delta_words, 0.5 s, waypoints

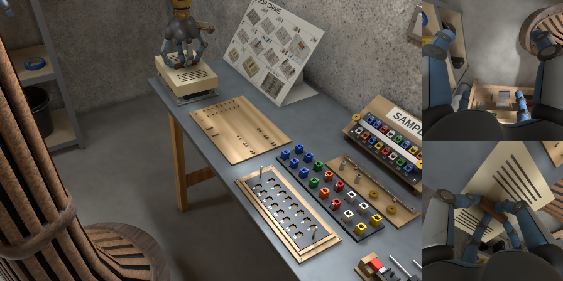R -104 681 1231, 0 100 0, -91 0 -42, 82, tips 0 -51 178, 20 0 178, 0 51 178, -16 0 178. L -839 512 1306, 0 100 0, 98 0 -21, 195, tips 0 110 179, 110 0 179, 0 -110 179, -110 0 179. Base. Camera 788, 0 66 75, 100 0 0

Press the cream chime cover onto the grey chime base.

R down 28 tipaway 0 close 14t500523491i470502481m499465486r534501476 L right 1 tipaway 0 B500500500
